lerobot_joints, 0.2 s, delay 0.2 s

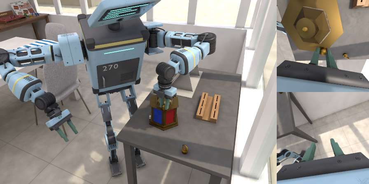R joints 32 97 -41 133 -121 26 18, 381 -346 100, 47 35 -81, 59 -81 0, 50. L joints 121 38 -103 117 -90 79 -163, 427 144 162, 1 0 -100, 88 47 0, 22. Torso joints 428. Base. Camera 1166 -259 806, -79 28 -55, 36 93 -4
{"right_j1.pos": 32.0, "right_j2.pos": 97.3, "right_j3.pos": -41.4, "right_j4.pos": 133.1, "right_j5.pos": -120.8, "right_j6.pos": 25.7, "right_j7.pos": 17.8, "right_grip.pos": 45, "left_j1.pos": 120.6, "left_j2.pos": 38.2, "left_j3.pos": -103.0, "left_j4.pos": 117.3, "left_j5.pos": -90.1, "left_j6.pos": 79.5, "left_j7.pos": -163.1, "left_grip.pos": 20, "t1.pos": 428.1, "forward.pos": 0.0, "left.pos": 0.0, "turn_left.pos": 0.0}

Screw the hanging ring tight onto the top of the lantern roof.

{"right_j1.pos": 32.0, "right_j2.pos": 97.3, "right_j3.pos": -41.4, "right_j4.pos": 133.2, "right_j5.pos": -120.8, "right_j6.pos": 25.7, "right_j7.pos": 17.9, "right_grip.pos": 45, "left_j1.pos": 120.4, "left_j2.pos": 38.0, "left_j3.pos": -102.9, "left_j4.pos": 117.3, "left_j5.pos": -90.3, "left_j6.pos": 79.8, "left_j7.pos": -168.9, "left_grip.pos": 10, "t1.pos": 427.9, "forward.pos": -0.1, "left.pos": 0.1, "turn_left.pos": 0.0}
